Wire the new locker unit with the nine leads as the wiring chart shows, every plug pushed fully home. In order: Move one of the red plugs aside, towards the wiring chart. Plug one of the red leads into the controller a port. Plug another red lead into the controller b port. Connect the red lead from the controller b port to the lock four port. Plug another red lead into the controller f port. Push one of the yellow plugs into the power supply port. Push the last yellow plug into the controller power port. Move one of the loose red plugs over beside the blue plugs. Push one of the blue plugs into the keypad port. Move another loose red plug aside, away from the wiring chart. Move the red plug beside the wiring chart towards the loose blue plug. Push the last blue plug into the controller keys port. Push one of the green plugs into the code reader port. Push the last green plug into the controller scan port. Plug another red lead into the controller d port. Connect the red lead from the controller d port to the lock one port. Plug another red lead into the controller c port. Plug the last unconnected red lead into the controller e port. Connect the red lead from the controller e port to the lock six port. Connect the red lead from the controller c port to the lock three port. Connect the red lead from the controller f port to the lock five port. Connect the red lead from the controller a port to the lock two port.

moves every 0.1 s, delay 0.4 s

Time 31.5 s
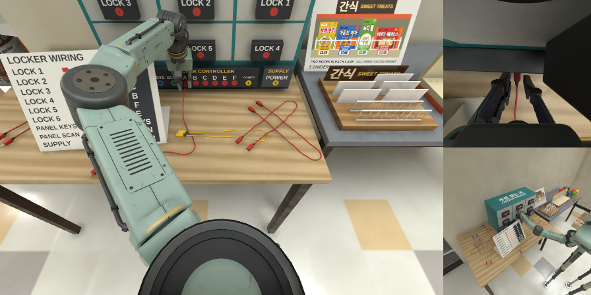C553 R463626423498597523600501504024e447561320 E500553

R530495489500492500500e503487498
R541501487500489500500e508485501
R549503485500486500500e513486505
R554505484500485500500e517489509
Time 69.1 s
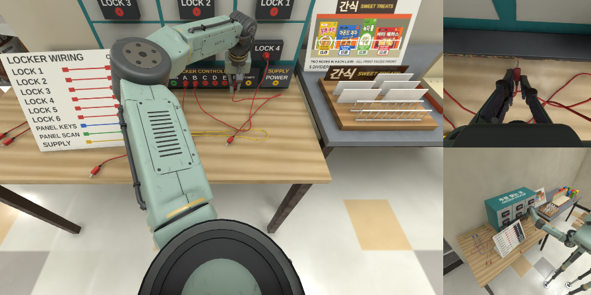C553 R513626419499597524600500504012e465555329 E500553

hold
R499500505
R499501508
R499502510
R499503510
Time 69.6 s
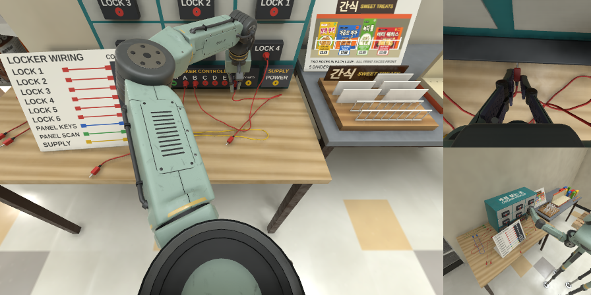C553 R513626420499597524600500504012e466556330 E500553

R499504510504500500500e502499501
R499504506505500500500
R499502503502500500500
R499499501498499500500
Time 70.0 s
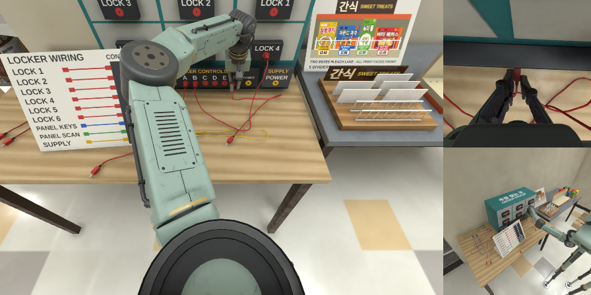C553 R513626422499597523600500504012e468557331 E500553

R499499500
R499500500500500500500
hold
hold
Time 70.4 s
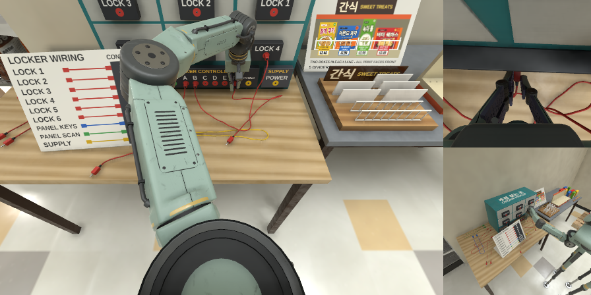C553 R513626423499597525600500504012e468556331 E500553

R500500500500500500512
hold
hold
R500500500
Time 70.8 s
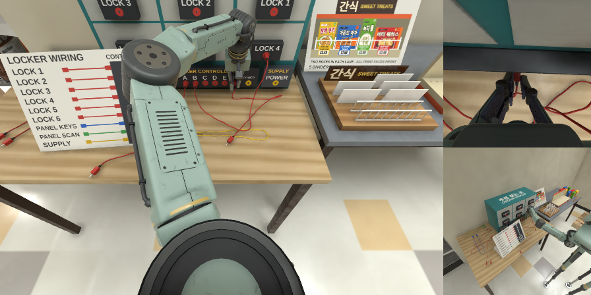C553 R513626423499597524600500504012e468556331 E500553

hold
hold
R500494498
R500483493
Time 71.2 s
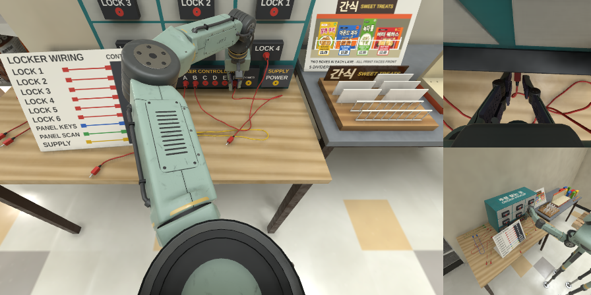C553 R513626423499597524600500504024e468556331 E500553

R498478488500498500500
R495480485499494500500
R485488477497487499528
R474496465496477497500e469490480
